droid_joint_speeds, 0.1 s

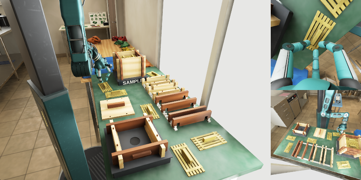R joints -56 -17 119 -38 -89 -110, 255 141 58, 0 0 -100, -96 29 0, 26, tips 0 -27 152, 15 9 153, -16 9 152. Torso joints 811. Base. Camera -263 -769 562, 58 64 -50, 73 -68 -2

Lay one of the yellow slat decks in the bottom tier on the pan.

[0.05, -0.13, 0.10, 0.01, 0.06, -0.02, 0.83, 0.000, 0.000, 0.000, 0.000, 0.000, 0.000, 0.000, 0.000, 0.000, 0.000, 0.000, 0.000, 0.00]
